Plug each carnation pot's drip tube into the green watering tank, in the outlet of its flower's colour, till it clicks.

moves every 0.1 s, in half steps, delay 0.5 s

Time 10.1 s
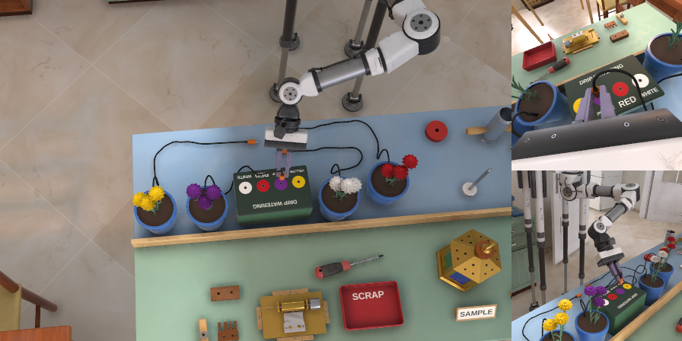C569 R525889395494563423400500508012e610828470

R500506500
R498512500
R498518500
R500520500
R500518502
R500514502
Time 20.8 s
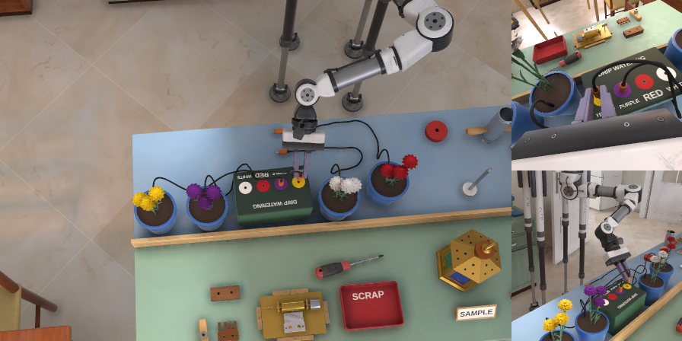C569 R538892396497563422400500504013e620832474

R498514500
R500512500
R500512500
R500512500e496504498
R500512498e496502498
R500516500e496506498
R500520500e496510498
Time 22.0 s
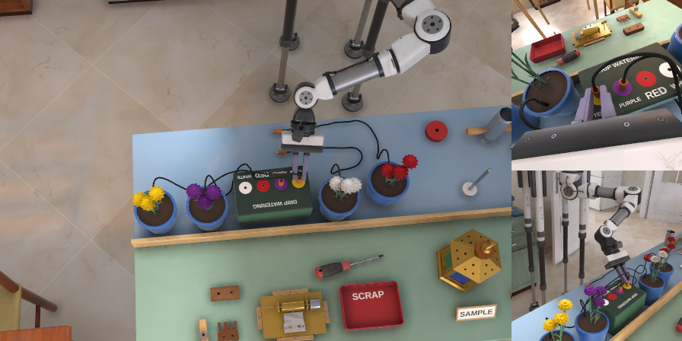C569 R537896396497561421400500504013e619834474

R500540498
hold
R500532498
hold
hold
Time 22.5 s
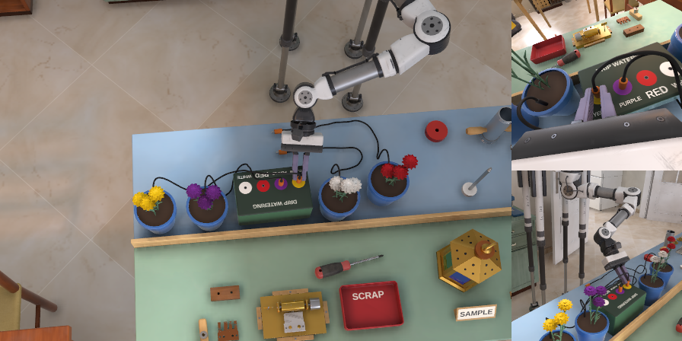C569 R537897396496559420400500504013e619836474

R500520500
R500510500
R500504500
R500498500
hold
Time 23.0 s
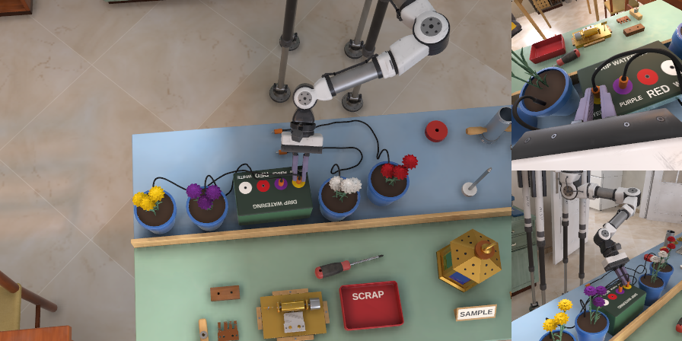C569 R537898396496559420400500504013e619836474

hold
hold
hold
R500498502500500500513
hold
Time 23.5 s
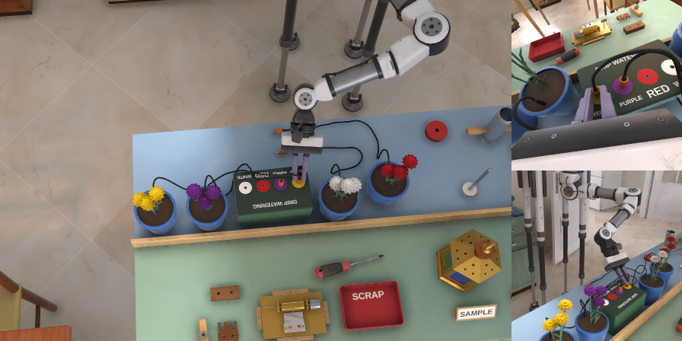C569 R537898396497562422400500504013e619835474

hold
hold
hold
hold
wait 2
R501488516500504500500
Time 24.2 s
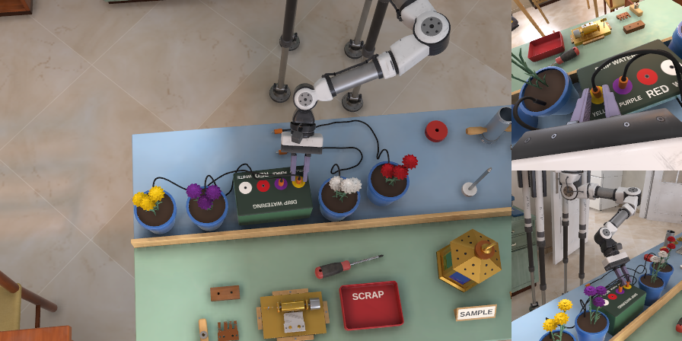C569 R537898396497562422400500504026e619835474

R501478532502514498500
R500478544504534496500e545460532
R496486548506552494500e554448542
R496498548506564494500e550440546
R492508550508568492500e535434539
R490518552508570492500e515424531
R490526552508568492500
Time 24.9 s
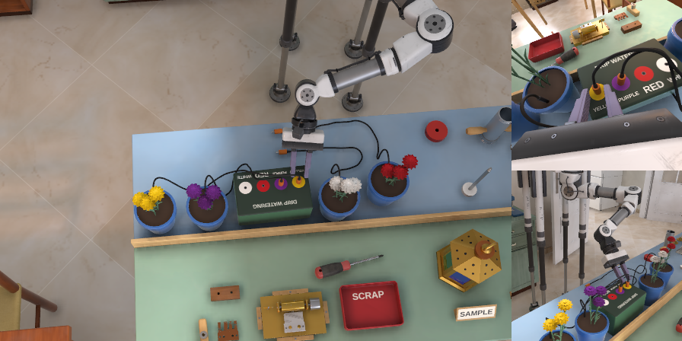C569 R537895400492563423401501511026e624831477

R492532546508562492500
R488534542506556494500
R491526532504546496500
R493522524504536496500e415438483
R495520520504528496500
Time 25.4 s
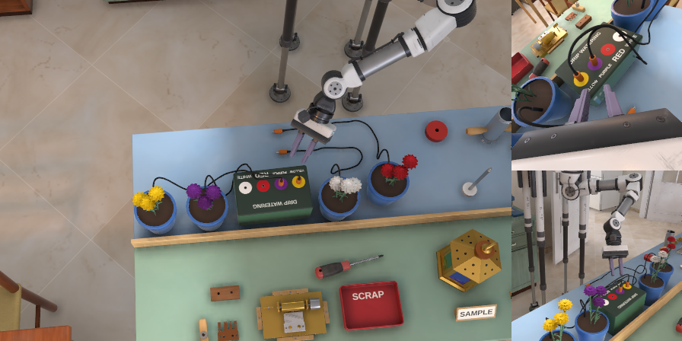C569 R536897413456569443423504564026e630812486

R497528522504526496500
R495524520504524498500e478504487
R495524518504524498500e482508487
R495532518504526496500e483518481
R493542518502530496500e485528477
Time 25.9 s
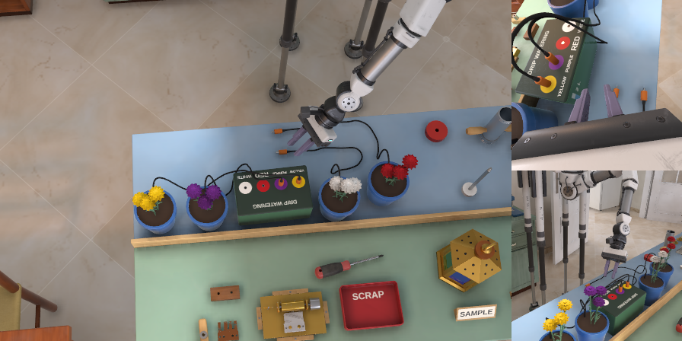C569 R534904422441574468456504590026e610793482

R495540516502526496500e487528479
R500530508502518498500e491524484
R502516502502510498500e498516492
R500508500e504512496
hold
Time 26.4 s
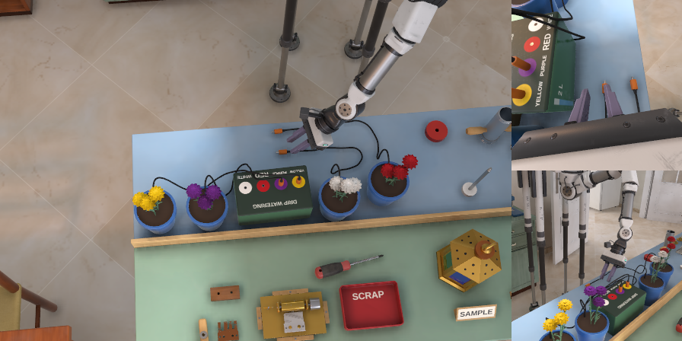C569 R533910426437576483476501597026e606795479

hold
hold
R496508502
R492516502
R488524500e506528490
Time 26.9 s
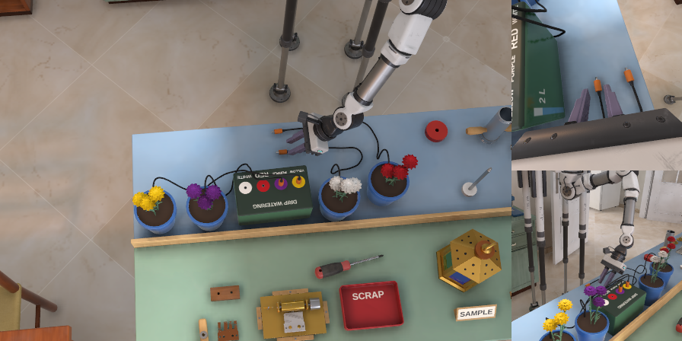C569 R532917428437578494491500600026e605801475

R486530497500498500500e510538488
R488530498e508534490
R490526500e502526492
R494516500e506518496
R498508500e506510498
Re504502500
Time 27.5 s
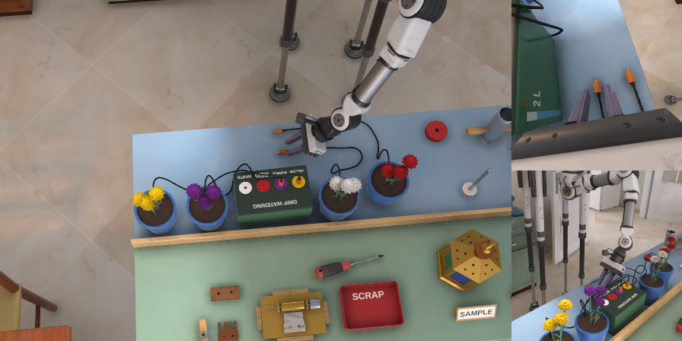C569 R531920428437578494491500600026e605804474

hold
hold
R500502500500500498474
hold
hold
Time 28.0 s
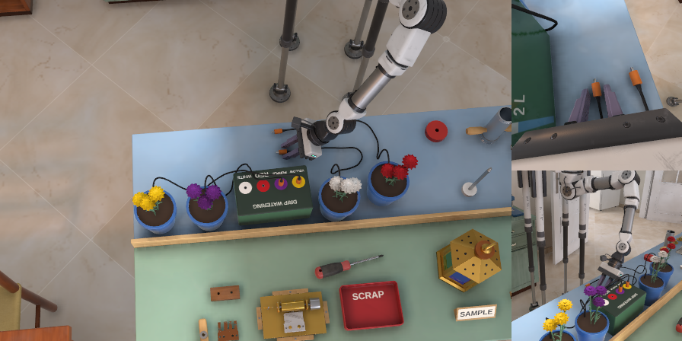C569 R528925428437577493490500599026e606810472

hold
hold
hold
hold
hold
R500480500e506490506
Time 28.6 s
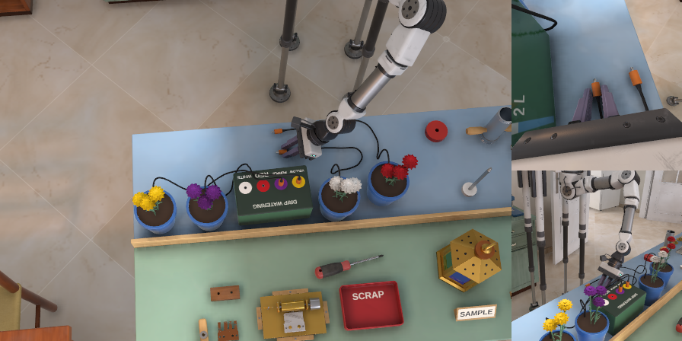C569 R529925428438578493490500599013e606810472

R500456500496504496500e505468514
R496426498484516487500e485430523
R494410494477526477500e465408529
R490420492477526475500e467422527
R490440492481522479500e493458520
R490452492483520483500e515486515
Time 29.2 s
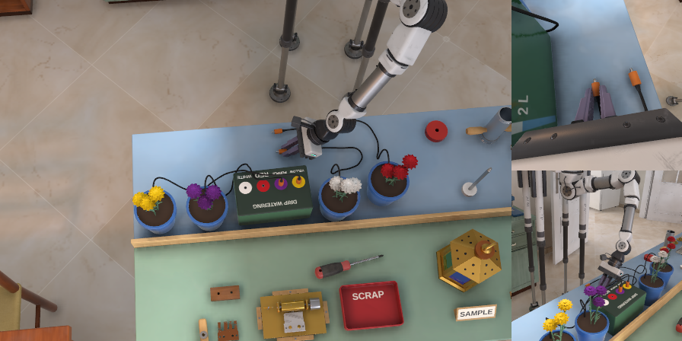C569 R529923428438578493490500599013e607809473

R492450488481522481500e522494513
R487440481473528475500e514496509
R479430473467536467500e502492506
R475428465463540465500e488492500
R473434461461540465500e478494495
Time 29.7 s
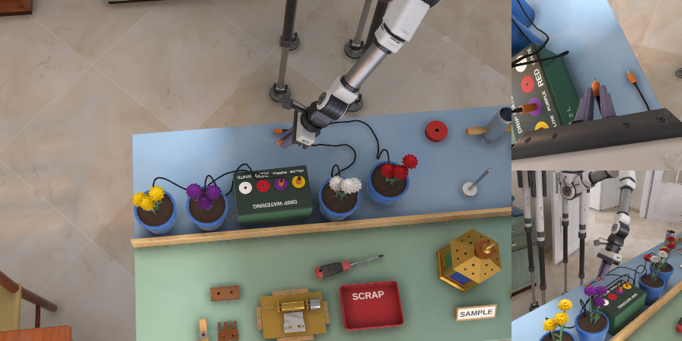C569 R526902426452587489513519597012e603792479

R473442461461540465500e472496491
R472448459463540463500e473506485
R470452457463540463500e475520479
R470460453463540465500e479532475
R472468451463540465500e481542471
